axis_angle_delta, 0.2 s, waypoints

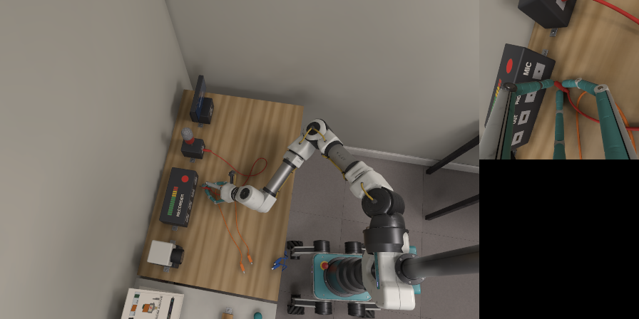R 676 -345 20, 69 -28 -67, -62 26 -74, 17, tips 0 -19 200, 12 6 201, -10 7 200. Camera 454 59 1619, 5 -32 -95, -100 -4 -4

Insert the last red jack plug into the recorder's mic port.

gripper: 2.7; thumb: 0.0 -0.2 0.0; index: 0.5 0.3 -0.1; middle: -0.6 0.4 0.0
